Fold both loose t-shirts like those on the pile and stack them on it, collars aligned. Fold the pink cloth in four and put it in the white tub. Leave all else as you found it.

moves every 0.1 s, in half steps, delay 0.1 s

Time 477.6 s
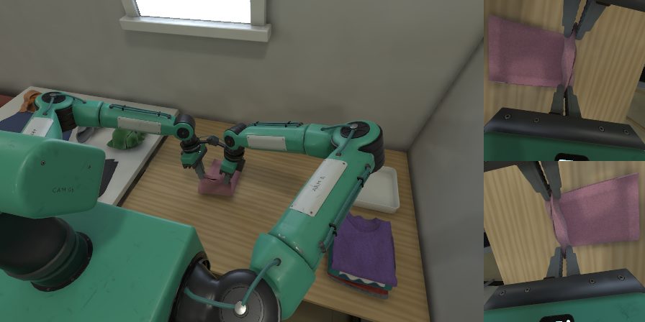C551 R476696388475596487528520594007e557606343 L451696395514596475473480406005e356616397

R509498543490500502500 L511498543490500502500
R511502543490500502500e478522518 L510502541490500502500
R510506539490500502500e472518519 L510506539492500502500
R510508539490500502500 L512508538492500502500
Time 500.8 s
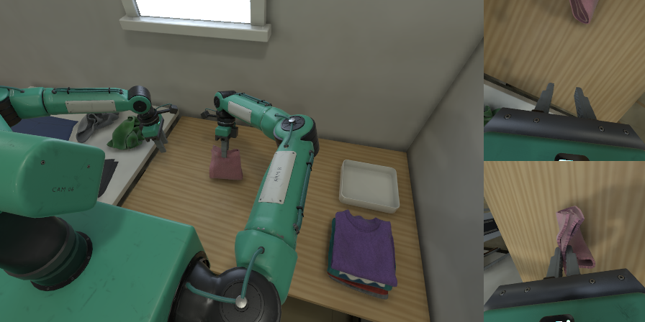C551 R473689413489591460522541588007e527614359 L414678417510599496506496400039e325601386

R516452483502500500500
R518456483
R521462484502500500500
R521472486
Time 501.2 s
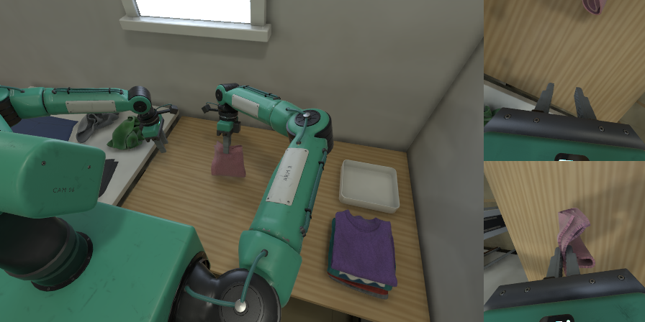C551 R476679409489592462522540589007e534608356 L414678417510599496506496400039e325600386

R522476488502502500500
R524480488e520486489
R526484487e518484489
R530486486
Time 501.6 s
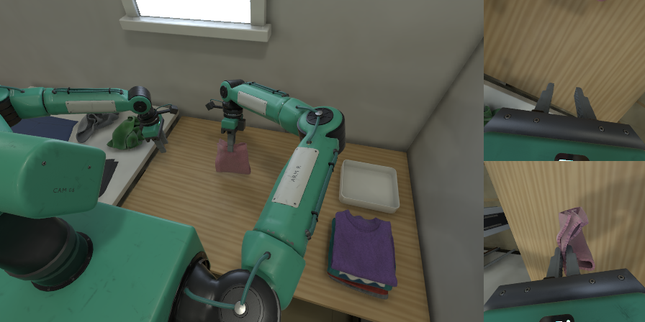C551 R481675407489592463523539589007e540605354 L414678417510599496506496400039e325600386

R532486488502500500500
R536488487
R538488486
R542488485
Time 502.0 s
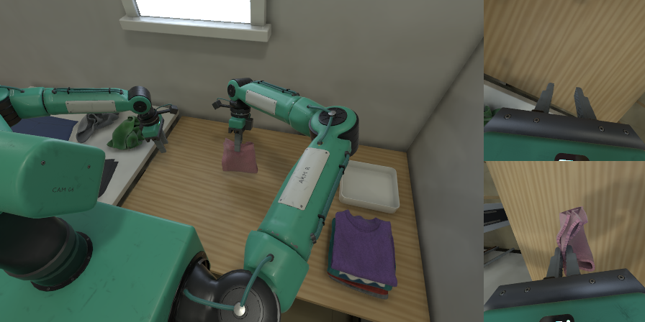C551 R488672405489592463523538590007e546602350 L414678417510599496506496400039e325600386

R544488485502502500500
R545488482
R547488484e528488479
R551490483
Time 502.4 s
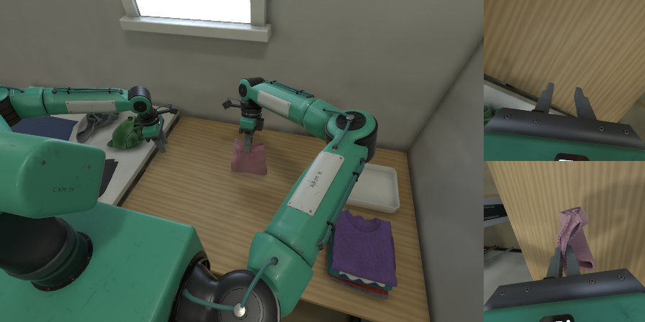C551 R497670401489593464524537590007e553601345 L415678417510599496506496400039e325600386

R553490482
R557490481501500498500
R559490481
R561492480502502500500e533496469
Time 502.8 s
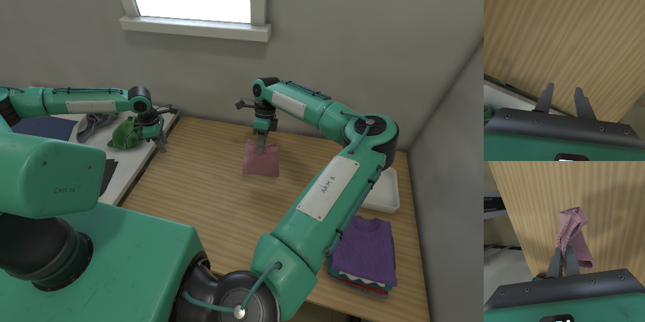C551 R509668398490593465524537590007e560599339 L415678417510599496506496400039e325600386

R561492479e531496469
R564492478e531496467
R569492478e530498465
R571492478501500498500e530502465
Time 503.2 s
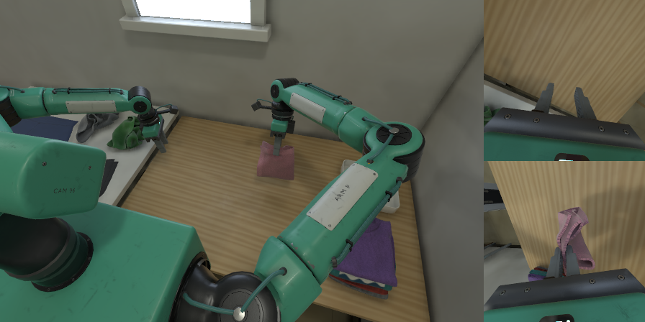C551 R523667394489593465524536590007e568598331 L415678417510599496506496400039e325600386

R571494478e529502466
R573494478e528502464
R577494477502502500500e526498465
R579496476
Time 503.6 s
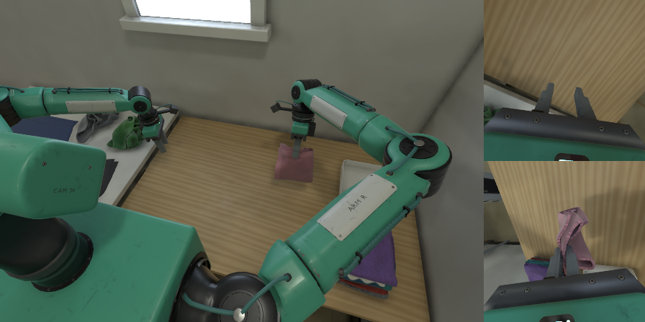C551 R539666389490593466525535590007e575598323 L415678417510599496506496400039e325600386

R580496476
R580496476
R582496475e520500464
R586498474501500498500e518500466
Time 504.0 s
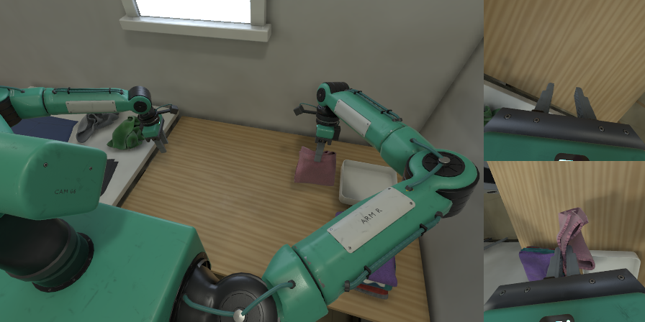C551 R556666384489594467525535590007e581598313 L415678417510599496506496400039e325601386

R582496475e515502471
R549498483
hold
hold
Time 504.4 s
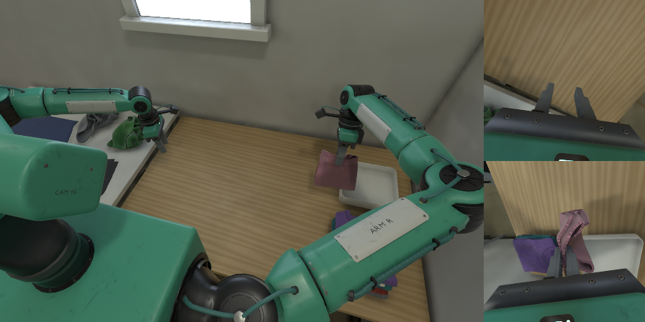C551 R570666380490594467526534590007e585598306 L415678417510599496506496400039e325601386

hold
hold
R500498498502502500500
hold
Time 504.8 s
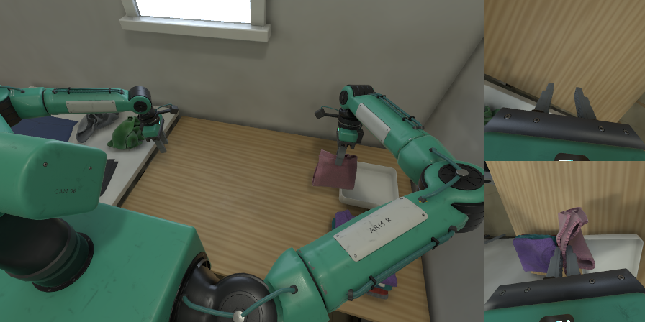C551 R570666380491594467526534590007e585598306 L415678417510599496506496400039e325601386

hold
R498496499500500500500
hold
hold
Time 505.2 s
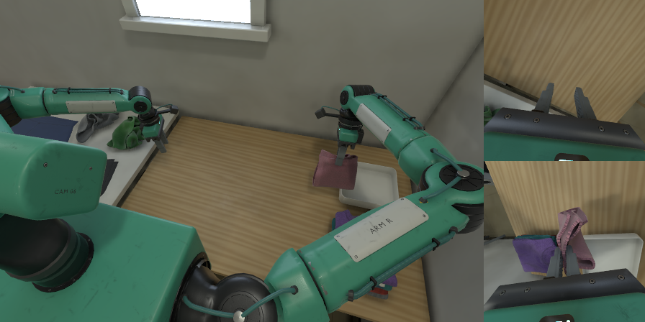C551 R570666380490594467526534590007e585598306 L415678417510599496506496400039e325601386

hold
hold
hold
hold
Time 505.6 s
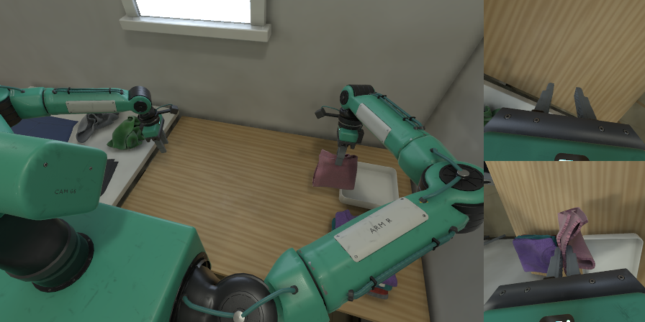C551 R570666380490594467526534590007e585598306 L415678417510599496506496400039e325601386

hold
hold
hold
hold
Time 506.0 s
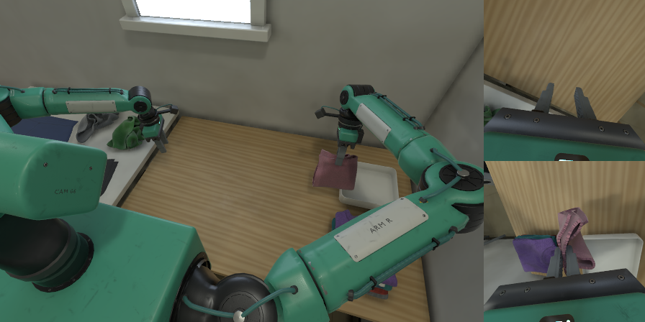C551 R570666380490594467526534590007e585598306 L415678417510599496506496400039e325601386

hold
hold
hold
hold
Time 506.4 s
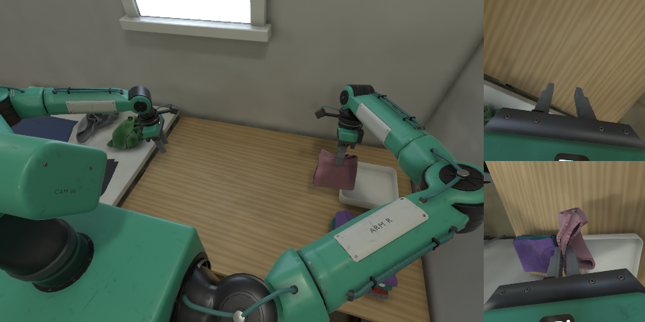C551 R570666380490594467526534590007e585598306 L415678417510599496506496400039e325601386

hold
hold
hold
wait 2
B504497500
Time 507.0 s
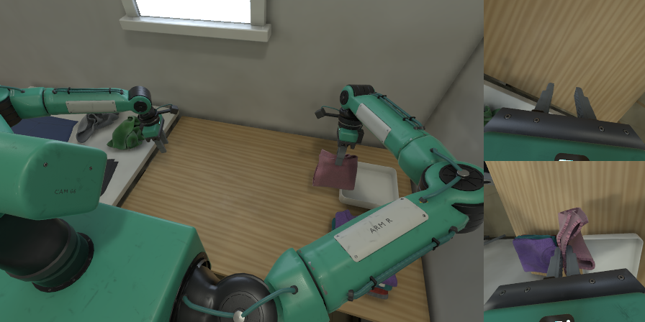C551 R570666380490594467526534590007e585598306 L415678417510599496506496400039e325601386

B513490500
B523483500
B528480500
B523483500
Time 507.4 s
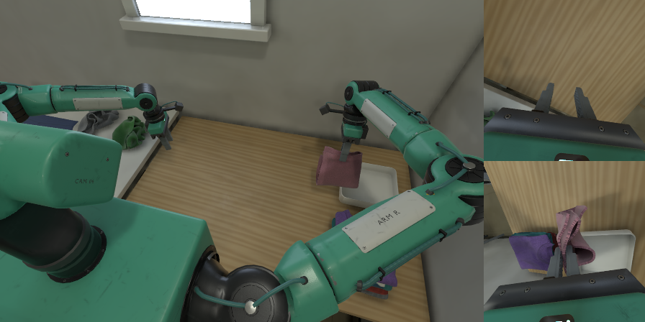C551 R576665385491594467526534590007e590598310 L421678422510599497506496400039e330601390

B512491500
hold
hold
hold
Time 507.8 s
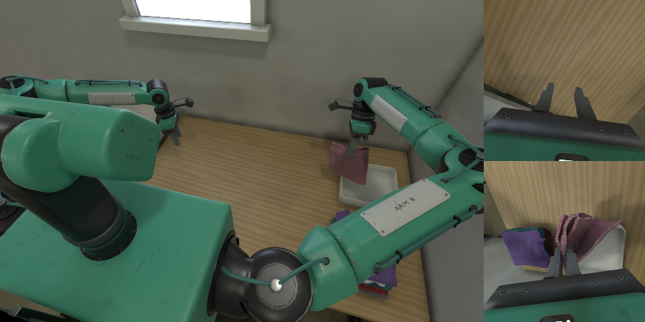C551 R581665388490594467526534590007e596598314 L426678425510599497506496400039e336600394

hold
hold
hold
hold
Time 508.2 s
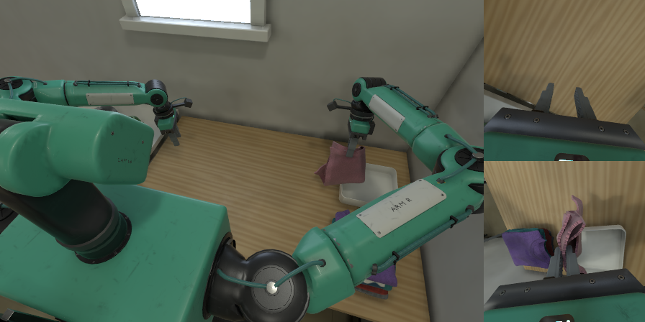C551 R581666389490594467526534590007e595598315 L426678426510599496506496400039e336601394

hold
hold
hold
hold
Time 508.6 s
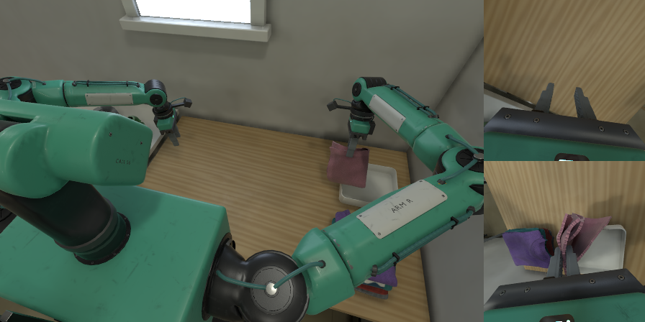C551 R581665388490594467526534590007e596598314 L426678425510599497506496400039e336601394

hold
hold
hold
hold
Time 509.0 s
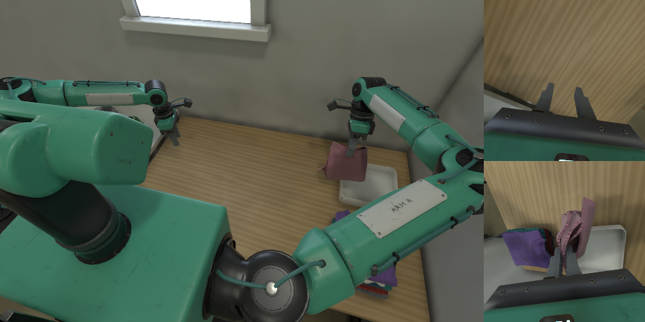C551 R581666388490594467526534590007e596598314 L426678425510599496506496400039e336601394

hold
hold
R515500492
R530500488
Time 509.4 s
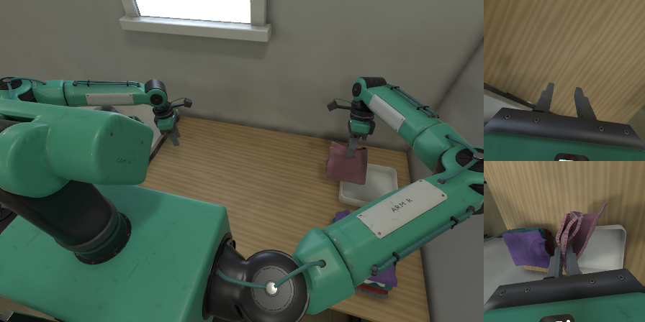C551 R581666388490594467526534590007e596598314 L426678425510599496506496400039e336601394

R538502486
R538502488
R538502488
R536500489
